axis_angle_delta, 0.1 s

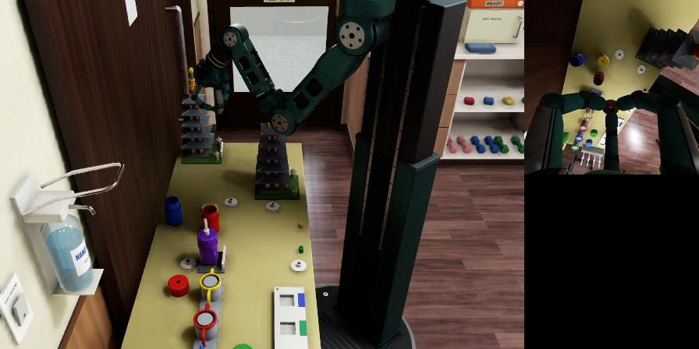R 263 -393 1121, 0 1 -100, -73 68 0, 17, tips 0 -18 136, 14 8 136, -14 8 136. Base. Camera 916 772 1808, -47 -67 -57, -81 58 -1

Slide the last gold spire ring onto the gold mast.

position: -0.1 0.0 0.0; rotation: 0.02 -1.00 -0.01 0.2; gripper: 0.3; thumb: 0.0 0.4 -0.2; index: -0.6 -0.6 -0.5; middle: 0.7 -0.6 -0.6
base: -5.5 0.0 -1.1
